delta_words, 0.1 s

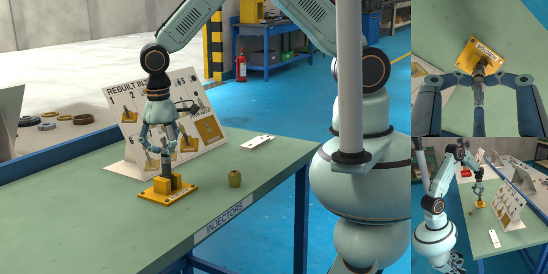R -126 413 1134, 3 100 0, -52 2 -85, 20, tips 0 -19 132, 16 8 131, -15 7 132. Base. Camera 1382, -1 31 95, 100 4 0

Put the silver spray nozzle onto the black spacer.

R right 0 close 1t500499501i501501500m499501500 B500500500
